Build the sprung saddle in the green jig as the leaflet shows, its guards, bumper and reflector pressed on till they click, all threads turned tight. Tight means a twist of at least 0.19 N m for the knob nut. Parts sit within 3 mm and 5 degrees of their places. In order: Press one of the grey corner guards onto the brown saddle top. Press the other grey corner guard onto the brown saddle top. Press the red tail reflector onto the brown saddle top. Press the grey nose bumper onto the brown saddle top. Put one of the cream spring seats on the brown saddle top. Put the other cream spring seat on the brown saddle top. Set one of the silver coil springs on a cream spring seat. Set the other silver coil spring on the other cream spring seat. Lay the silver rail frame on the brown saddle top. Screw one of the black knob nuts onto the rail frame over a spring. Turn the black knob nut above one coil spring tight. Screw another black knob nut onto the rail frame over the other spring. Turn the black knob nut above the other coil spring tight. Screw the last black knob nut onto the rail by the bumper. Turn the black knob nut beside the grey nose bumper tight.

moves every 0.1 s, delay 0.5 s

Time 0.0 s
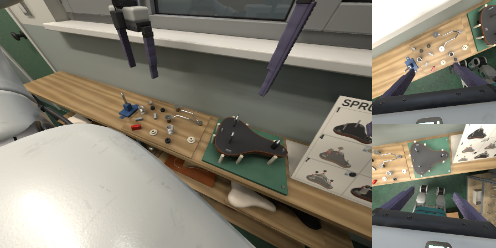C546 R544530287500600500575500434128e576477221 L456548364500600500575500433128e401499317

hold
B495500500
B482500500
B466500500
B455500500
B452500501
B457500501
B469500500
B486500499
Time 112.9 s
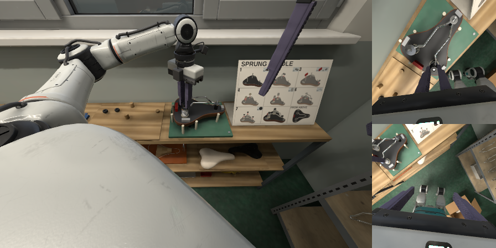C546 R544530287500600500575500433128e576477221 L495583358500600500559500419022e424533340

L500500500499556499500
L500500500499556500500e499499499
L500500500499555500500
L500500500499555500500
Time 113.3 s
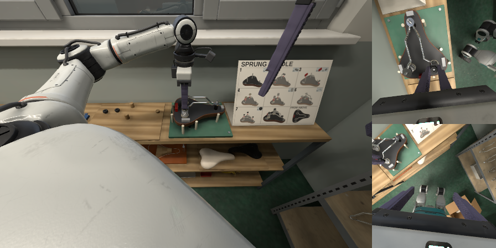C546 R544530287500600500575500433128e576477221 L495583358500600500467500406022e424533340

L500501500499556500500
L500501499499556500500
L500501500500555500500e500497499
L500500500499555500500
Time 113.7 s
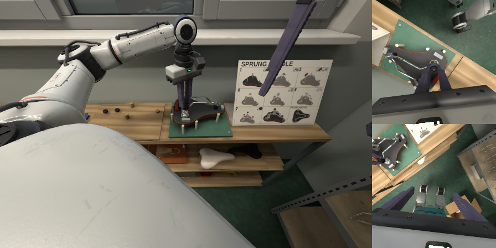C546 R544530287500600500575500433128e576477221 L495583358500600500412500453022e424533340

L500500500499556500500
L500501500500556500500
L500500500500543500510
L500500500500520500508
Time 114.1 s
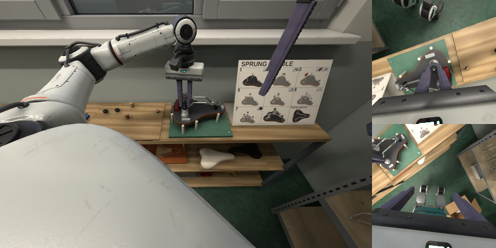C546 R544530287500600500575500433128e576477221 L495583358500600500407500536022e424533340

hold
hold
hold
hold
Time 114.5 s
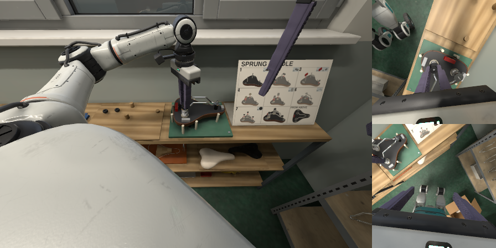C546 R544530287500600500575500433128e576477221 L495583358500600500459500591022e424534340

L500500500500487500500
L500500500500465500500
L500500500500450500500e501497499
L500500500500445500500
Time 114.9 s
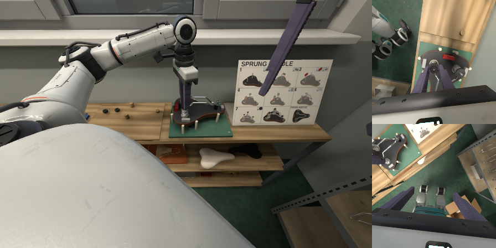C546 R544530287500600500575500433128e576477221 L495583358500600500463500593030e424534340

L500500500500444500500
L500500500500444501500
L500500500500445501500e502498500
L500500500500445500500
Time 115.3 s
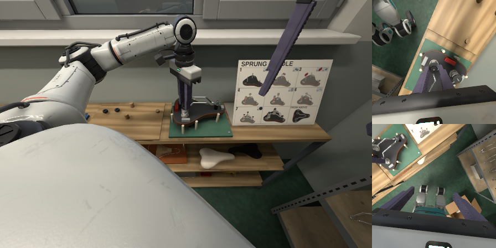C546 R544530287500600500575500433128e576477221 L495583358500600500419500559030e424534340

L500500500500444500500
L500500500500444500500
L500500500500445500500e499496499
L500500500500445500500
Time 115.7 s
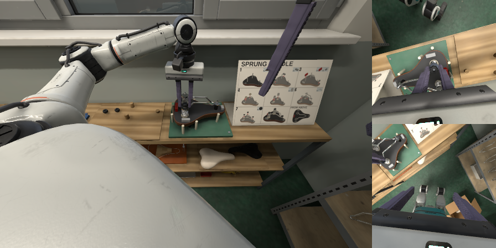C546 R544530287500600500575500433128e576477221 L495583358500600500401500487030e424534340

L500499500500444500500
L500500500500444500500
L500500500500445501500
L500500500499445501500
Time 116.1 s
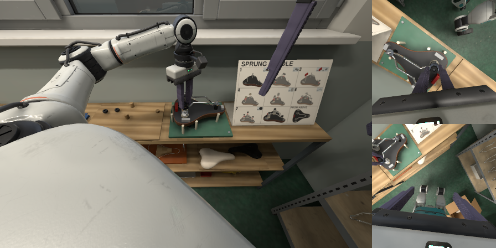C546 R544530287500600500575500433128e576477221 L495584358500600500445500417030e424533340

L500500500500445500500e498497499
L500500500500445500500
L500500500500444500500
L500500500500444500500
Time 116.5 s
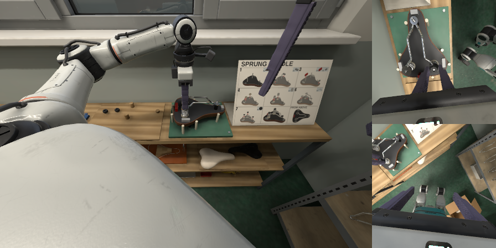C546 R544530287500600500575500433128e576477221 L495583358500600500537500407030e424533340

L500500500500445500500
L500500500500445500500e498497499
L500500500500457500500
L500499500500480500500
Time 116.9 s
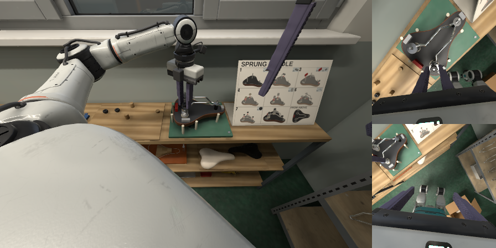C546 R544530287500600500575500433128e576477221 L495583358500600500590500457030e424533340

hold
hold
L500500500500500500470
hold
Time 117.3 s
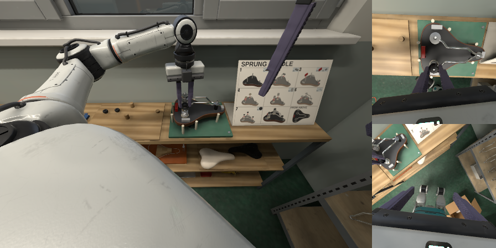C546 R544530287500600500575500433128e576477221 L495583358500600500594500533030e424532340

hold
hold
hold
hold
L500501500500504500500
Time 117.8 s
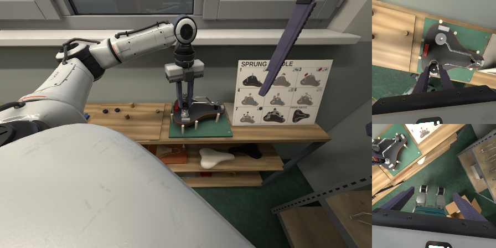C546 R544530287500600500575500433128e576477221 L495583358500600500593500537030e424532340

L500501500500524500500
L500501500500545500500
L500501500500554500500
L500501500500556500500
L500501500499555500500e501499500
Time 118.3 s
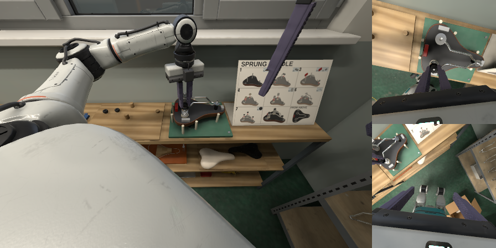C546 R544530287500600500575500433128e576477221 L495583358500600500594500535022e424532340

L500501500499555500500
L500501500500556500500
L500501500500556500500
L500501500499555500500e498499499
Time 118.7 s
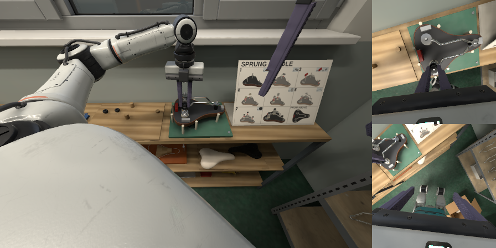C546 R544530287500600500575500433128e576477221 L495583358500600500595500470022e424533340

L500501500499555500500
L500501500500556500500
L500501500499556500500
L500501500499555500500
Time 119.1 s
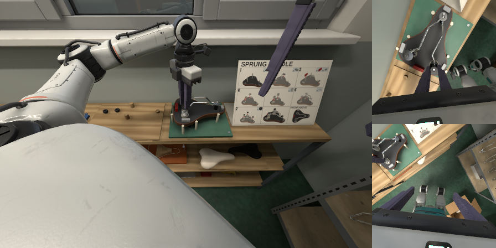C546 R544530287500600500575500433128e576477221 L495583358500600500540500408022e424534340

L500501500499555500500e499499499
L500501500499556500500
L500501500499556500500
L500501500499555500500
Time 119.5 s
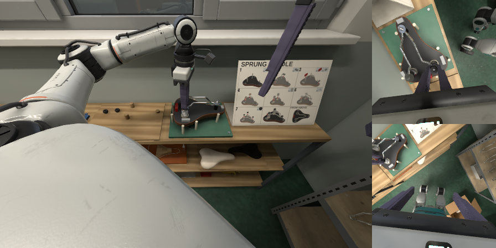C546 R544530287500600500575500433128e576477221 L495584358500600500447500415022e424534340

L500501500499555500500
L500501500499556500500e501498499
L500501500499556500500
L500501500499555500500
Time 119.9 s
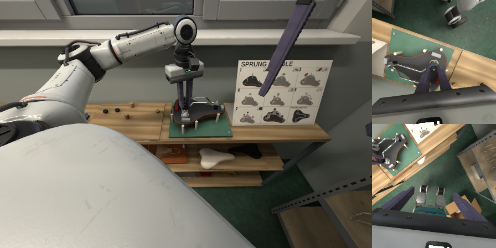C546 R544530287500600500575500433128e576477221 L495583358500600500404500474022e424534340

L500501500499551500510
L500501500500532500508
L500500500500511500500
hold
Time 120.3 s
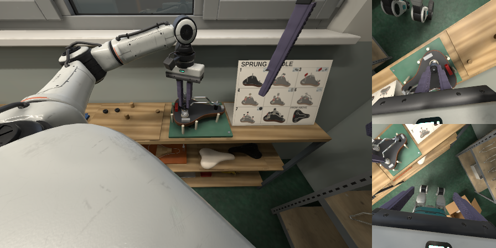C546 R544530287500600500575500434128e576477221 L495584358500600500417500556022e424534340

L500500500499496500500
L500500500500476500500
Re499500500 L501500500500455500500e500497500
L500500500500446500500
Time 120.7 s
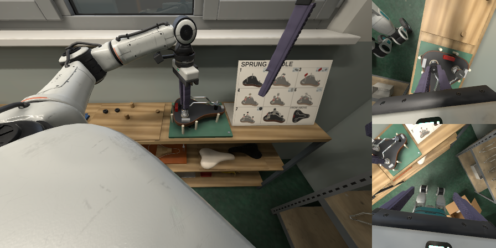C546 R544530287500600500575500433128e576477221 L495584358500600500464500593032e424534340

L500499500500444500500
L500500500500444500500
L500500500500445501500
L500500500500445501500e500496499
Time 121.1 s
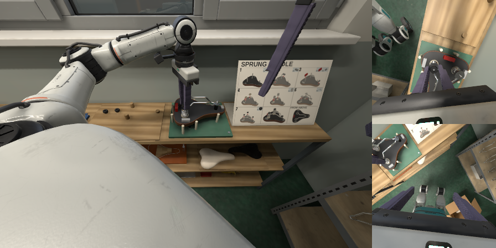C546 R544530287500600500575500433128e576477221 L495584358500600500433500574030e424534340

L500500500500444500500
L500500500500444500500
L500500500500445500500
L500500500500445500500
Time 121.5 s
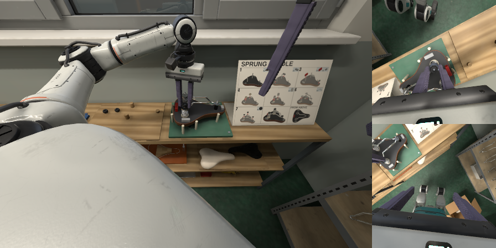C546 R544530287500600500575500433128e576477221 L495583358500600500400500508030e424534340

L500500500500445501500
L500500500500444501500e501498500
L500500500500444500500
L500499500500445500500
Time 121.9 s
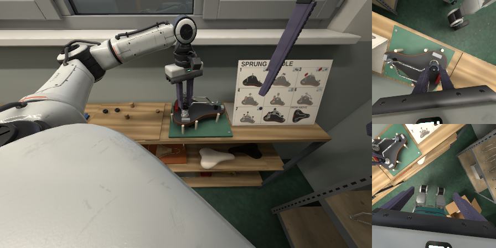C546 R544530287500600500575500433128e576477221 L495583358500600500428500430030e424533340

L500500500500445500500
L500500500500445500500e499496499
L500500500500444500500
L500500500500444500500
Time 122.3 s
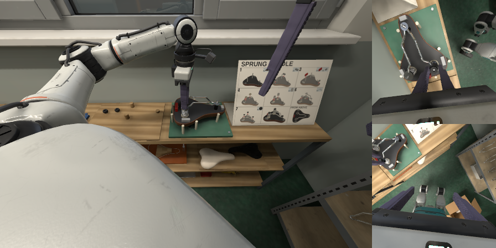C546 R544530287500600500575500433128e576477221 L495583358500600500506500400030e424533340

L500500500499445500500
L500500500500445500500
L500500500500448500500
L500500500500468500500
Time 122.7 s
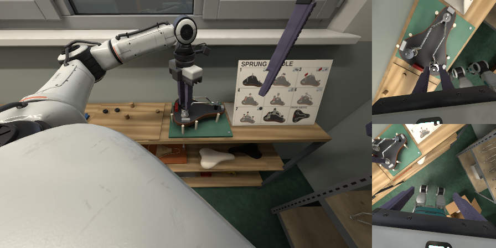C546 R544530287500600500575500433128e576477221 L495583358500600500585500448030e424532340

hold
L500500500500499500500
hold
L500500500500500500470
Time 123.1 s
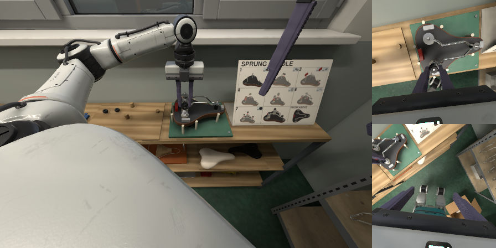C546 R544530287500600500575500433128e576477221 L495583358500600500598500519030e424533340

hold
hold
hold
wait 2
L500500500500504500500e498496499
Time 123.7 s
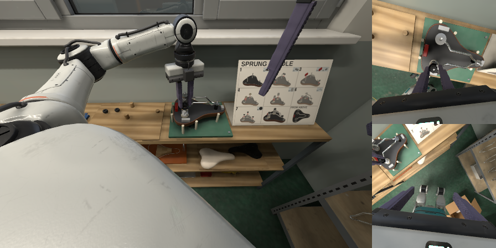C546 R544530287500600500575500433128e576477221 L495583358500600500593500537030e424533340

L500500500500524500500
L500500500500545500500
L500500500500554500500
L500500500500555500500
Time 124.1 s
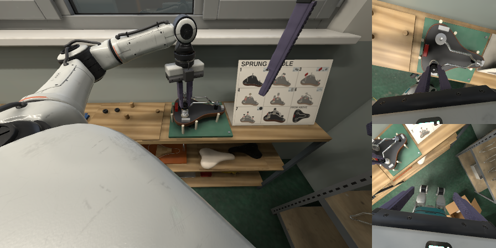C546 R544530287500600500575500433128e576477221 L495583358500600500593500537022e424533340

L500500500500555500500
L500500500500556500500e500499500
L500500500499556500500
L500500500499555500500
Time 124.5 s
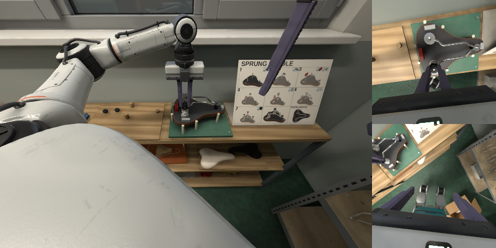C546 R544530287500600500575500433128e576477221 L495583358500600500598500480022e424533340

L500500500500555499500
L500500500499556499500e499499499
L500500500499556500500
L500500499500555500500
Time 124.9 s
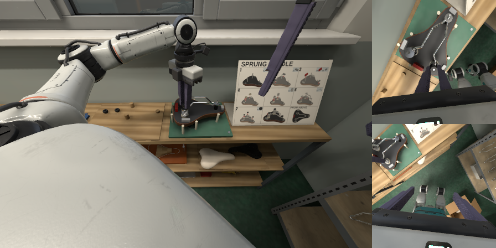C546 R544530287500600500575500434128e576477221 L495584358500600500540500408022e424534340

L500500499500555500500
Re500501500 L500500500499556500500e500498500
L500500500499556500500
L500500500499555500500
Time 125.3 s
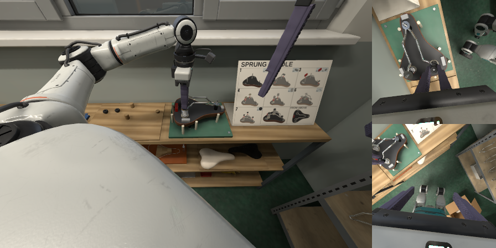C546 R544530287500600500575500433128e576477221 L495584358500600500457500410022e424534340

L500500500500555500500
L500500500500556500500
L500500500499556500500e500499500
L500500500499555500500
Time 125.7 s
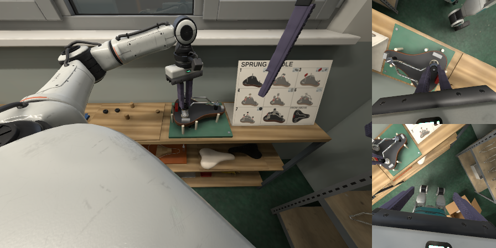C546 R544530287500600500575500433128e576477221 L495584358500600500407500463022e424534340

L500500500500555500500
L500500500500552500510
L500500500499532500508
L500500500500511500500
